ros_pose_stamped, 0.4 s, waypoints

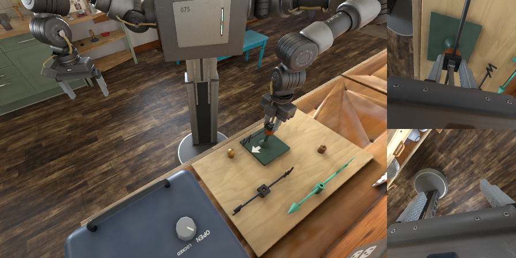R 378 -429 303, 0 0 -100, 0 -100 0, 110. L 461 225 143, 0 0 -100, 87 48 0, 32. Camera 936 -57 679, -67 -2 -74, 5 100 -7
right_pose: {position: {x: 0.3784, y: -0.4291, z: 0.3026}, orientation: {x: 1.000, y: 0.000, z: 0.000, w: 0.000}}
right_gripper: {position: 0.1100}
left_pose: {position: {x: 0.4607, y: 0.2249, z: 0.1429}, orientation: {x: -0.508, y: -0.861, z: 0.000, w: 0.002}}
left_gripper: {position: 0.0317}

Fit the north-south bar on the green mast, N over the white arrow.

right_pose: {position: {x: 0.3791, y: -0.4294, z: 0.3024}, orientation: {x: 1.000, y: 0.000, z: 0.000, w: 0.000}}
left_pose: {position: {x: 0.4608, y: 0.2247, z: 0.1407}, orientation: {x: -0.512, y: -0.859, z: -0.001, w: 0.002}}
left_gripper: {position: 0.0487}
